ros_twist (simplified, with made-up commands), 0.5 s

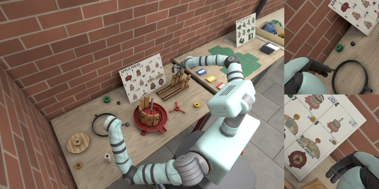R 618 -404 172, 0 0 -100, 99 -12 0, 25, tips 13 21 104, 18 58 105, 3 58 105. L 524 318 243, 0 0 -100, -96 30 0, 81, tips 13 10 103, 18 -89 104, 3 -90 105. Base. Camera 79 527 1092, 46 -46 -76, -68 -73 3

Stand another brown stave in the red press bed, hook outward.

right_twist: {linear: {x: 0.001, y: 0.001, z: -0.055}, angular: {x: 0.00, y: 0.00, z: 0.00}}
right_gripper: {position: 0.013}
right_thumb: {thumb_x: 0.000, thumb_y: 0.010, thumb_z: 0.000}
right_index: {index_x: 0.000, index_y: -0.010, index_z: 0.000}
right_middle: {middle_x: 0.000, middle_y: -0.011, middle_z: 0.000}
left_twist: {linear: {x: 0.000, y: 0.000, z: 0.000}, angular: {x: 0.00, y: 0.00, z: 0.00}}
left_gripper: {position: 0.081}
left_thumb: {thumb_x: 0.000, thumb_y: 0.000, thumb_z: 0.000}
left_index: {index_x: 0.000, index_y: 0.000, index_z: 0.000}
left_middle: {middle_x: 0.000, middle_y: 0.000, middle_z: 0.000}
cmd_vel: {linear: {x: 0.000, y: 0.000}, angular: {z: 0.000}}
